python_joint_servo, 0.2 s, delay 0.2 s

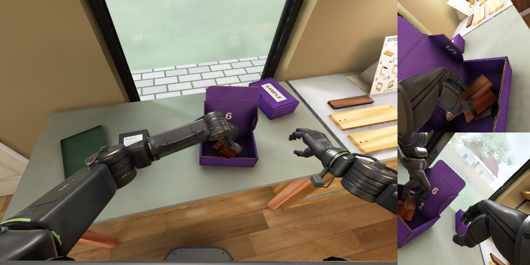R joints -51 74 24 135 3 -28 69, 432 -310 1062, 46 10 -88, 87 18 47, 31, tips 13 18 105, 17 61 105, 4 61 105, -10 61 102, -23 63 91. L joints 52 6 -73 81 32 -61 32, 517 -122 958, 0 0 -100, -76 65 0, 24, tips 12 -20 104, 18 -57 105, 4 -57 105, -10 -57 102, -24 -53 92. Torso joints 856. Base. Head 0 52. Camera 128 -2 1519, 61 0 -79, 0 -100 0
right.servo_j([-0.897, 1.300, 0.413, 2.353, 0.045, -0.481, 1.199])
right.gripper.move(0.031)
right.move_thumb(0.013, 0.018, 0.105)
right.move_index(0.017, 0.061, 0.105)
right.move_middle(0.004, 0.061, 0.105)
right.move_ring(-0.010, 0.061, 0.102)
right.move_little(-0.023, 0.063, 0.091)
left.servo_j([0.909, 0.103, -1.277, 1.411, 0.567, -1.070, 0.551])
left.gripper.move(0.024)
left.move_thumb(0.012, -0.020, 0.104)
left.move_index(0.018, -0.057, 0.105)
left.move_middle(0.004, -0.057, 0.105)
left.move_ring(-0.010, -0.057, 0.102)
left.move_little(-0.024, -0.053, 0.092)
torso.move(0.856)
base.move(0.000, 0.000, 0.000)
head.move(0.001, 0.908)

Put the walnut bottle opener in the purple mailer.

right.servo_j([-0.899, 1.300, 0.415, 2.353, 0.047, -0.482, 1.198])
right.move_middle(0.003, 0.061, 0.106)
left.servo_j([0.910, 0.100, -1.293, 1.379, 0.571, -1.038, 0.549])
left.gripper.move(0.009)
left.move_thumb(0.014, -0.049, 0.093)
left.move_index(0.017, -0.039, 0.100)
left.move_middle(0.003, -0.049, 0.102)
left.move_ring(-0.010, -0.051, 0.100)
left.move_little(-0.023, -0.053, 0.092)
